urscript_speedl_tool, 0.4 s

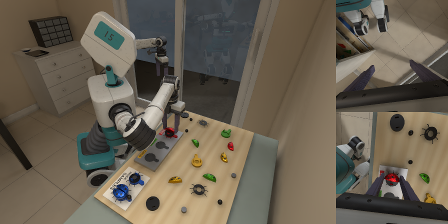R 9 615 719, 0 100 0, 86 0 -51, 55. L -48 583 1255, 0 100 0, -42 0 91, 128. Base. Camera 672, 0 58 81, 100 1 0

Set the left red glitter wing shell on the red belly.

speedl(in_tool([0.000, 0.000, 0.001, -0.01, 0.00, -0.01]), a=5) # right
rq_move(115) # right
speedl(in_tool([0.000, 0.000, 0.000, 0.00, 0.00, 0.00]), a=5) # left
rq_move(0) # left
set_base([0.000, 0.000, 0.000])
